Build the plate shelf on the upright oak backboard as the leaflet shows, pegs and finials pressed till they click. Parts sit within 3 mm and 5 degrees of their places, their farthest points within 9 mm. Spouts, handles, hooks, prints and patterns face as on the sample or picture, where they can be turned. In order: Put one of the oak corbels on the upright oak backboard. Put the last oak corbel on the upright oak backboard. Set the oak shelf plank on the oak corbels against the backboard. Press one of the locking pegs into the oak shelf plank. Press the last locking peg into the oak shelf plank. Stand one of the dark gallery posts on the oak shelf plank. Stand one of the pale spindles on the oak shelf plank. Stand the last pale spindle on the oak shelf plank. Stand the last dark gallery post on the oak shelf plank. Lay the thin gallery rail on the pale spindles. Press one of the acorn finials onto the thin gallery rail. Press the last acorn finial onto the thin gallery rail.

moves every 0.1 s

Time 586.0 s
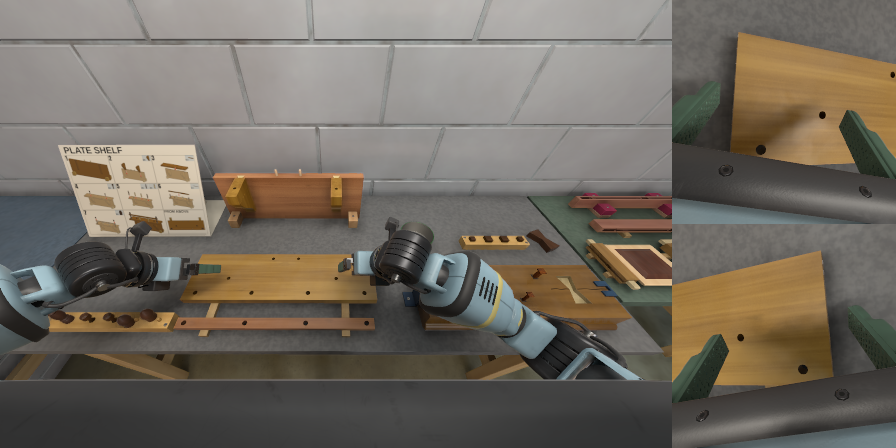C547 R516629325477587543597521510110e595606270 L412629326525583550597479486110e356564237 E500547

hold
hold
R497511499 L501512499
R494522499 L503522499
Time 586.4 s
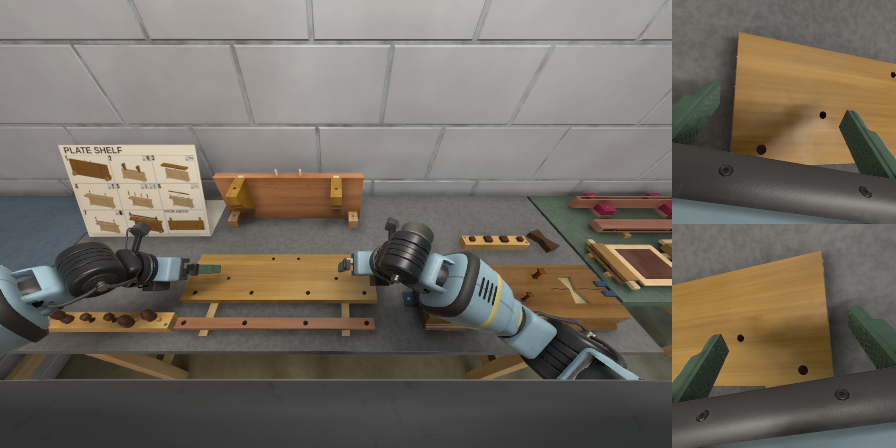C547 R516629325477587543597521510110e594606269 L412629326525583550597479486110e356564237 E500547

R492525499499499501500 L505525498
R491518499 L505519499
R490511499 L508511499
R489504499 L511503500e502504505
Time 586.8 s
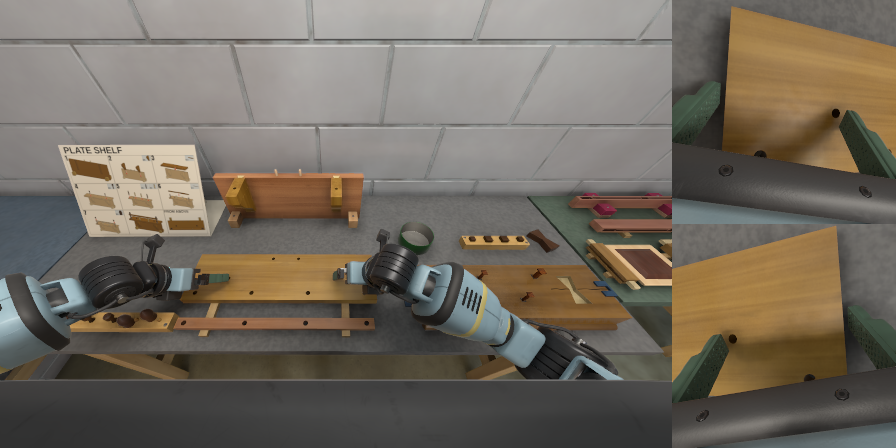C547 R512639325476588542597522510110e592609267 L415639325525583550597479486110e358570238 E500547

R488500500 L511500500
R485499500 L514499500500501499500
L515498499
R485497498
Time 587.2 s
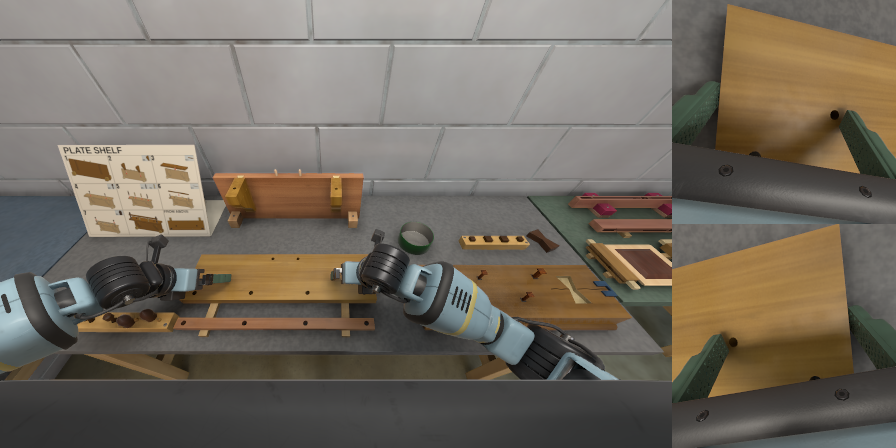C547 R511639325481589542598517508110e589609268 L415639325521584550598482488110e358570239 E500547

R485497498
hold
R486495498 L516495499
R486483498 L516484499
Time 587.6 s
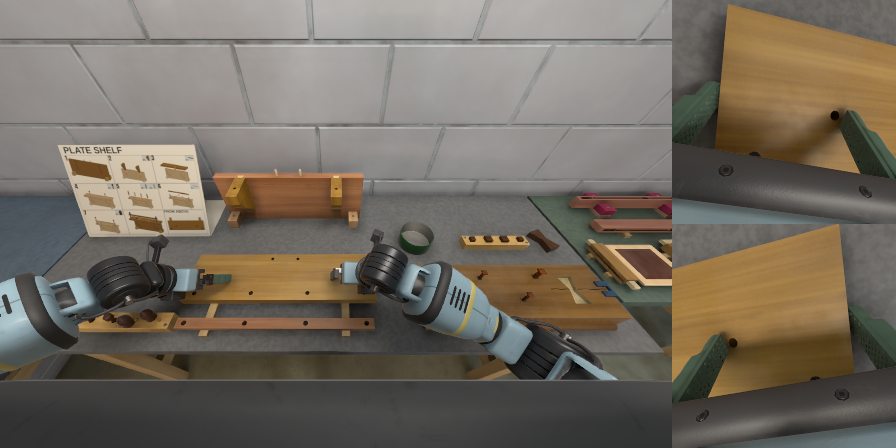C547 R511639325482589542598517508110e589609269 L415639325521584550598483489110e358570239 E500547

R486469498 L516470500
R486458499 L516460501
R486457500e494487517 L517459501
R486454503e498477525 L517456504
